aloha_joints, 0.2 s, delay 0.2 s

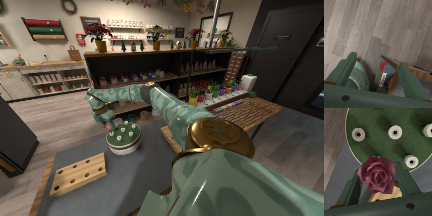R joints 92 44 -97 64 -125 101 -104, 568 -393 177, 0 -10 -99, -100 -6 1, 52. L joints -21 147 35 132 -94 80 105, 364 256 332, 18 30 -94, 85 -52 0, 71. Torso joints 408. Base. Head -66 32. Camera 81 -82 617, 35 -77 -54, -91 -41 0
[-0.370, 2.565, 0.608, 2.306, -1.637, 1.397, 1.841, 0.64, 1.600, 0.774, -1.691, 1.118, -2.175, 1.757, -1.818, 0.47, 0.408, 0.000, 0.000, 0.000, -1.144, 0.566]

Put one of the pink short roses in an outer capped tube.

[-0.372, 2.566, 0.608, 2.304, -1.637, 1.397, 1.840, 0.64, 1.571, 0.776, -1.684, 1.123, -2.179, 1.718, -1.792, 0.46, 0.408, 0.000, 0.000, 0.000, -1.142, 0.566]
